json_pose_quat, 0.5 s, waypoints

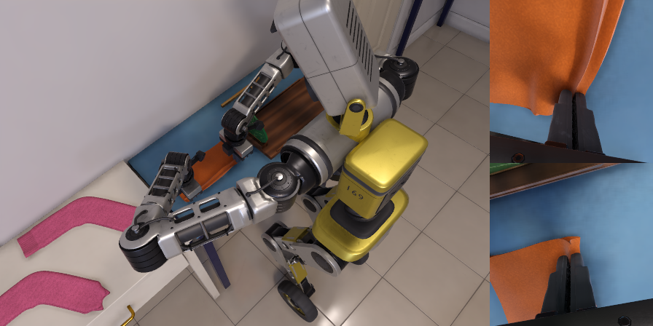R 346 107 794, 9 0 -100, -100 2 -9, 2. L 351 312 795, 9 0 -100, -100 2 -9, 2. Base. Camera -206 489 1796, 43 -32 -84, -69 -72 -8
{"right": {"position": [0.346, 0.107, 0.794], "rotation": [0.030, -0.698, 0.715, -0.031], "gripper": 0.002}, "left": {"position": [0.351, 0.312, 0.795], "rotation": [0.031, -0.698, 0.715, -0.030], "gripper": 0.002}, "base": [0.000, 0.000, 0.000]}

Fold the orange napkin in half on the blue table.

{"right": {"position": [0.350, 0.107, 0.791], "rotation": [0.006, -0.698, 0.716, -0.008], "gripper": 0.017}, "left": {"position": [0.355, 0.312, 0.792], "rotation": [0.006, -0.698, 0.716, -0.007], "gripper": 0.017}}
